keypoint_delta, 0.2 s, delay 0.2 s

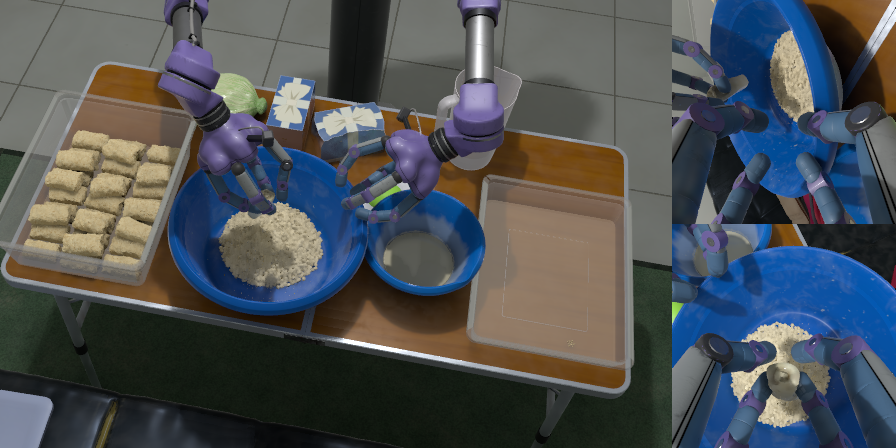R -72 1257 881, 48 82 -31, -87 41 -27, 29, tips 0 -24 179, 24 0 179, 0 24 178, -24 0 179. L 88 1278 907, -78 59 -17, 26 57 78, 48, tips 0 32 178, 35 0 178, 0 -35 178, -33 -1 179. Camera 1440, 3 83 55, 100 -4 0

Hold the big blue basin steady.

R489567506486507497512495505t500501500i500500500m497496499r504504497 L498503501500502506496493493t500508503i500500500m500500500r497503501
